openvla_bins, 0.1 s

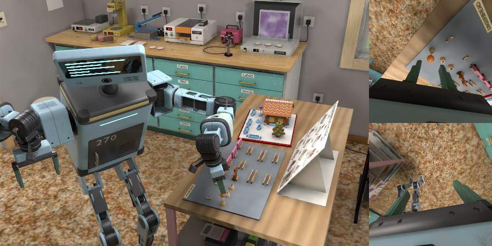R -492 184 1256, 4 87 49, -83 30 -47, 110. L 143 244 1420, 29 82 49, -9 -48 87, 44. Base. Camera 1012, -4 -87 -49

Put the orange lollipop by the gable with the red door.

128 128 128 128 128 128 255 128 130 130 128 128 128 103 128 128 128
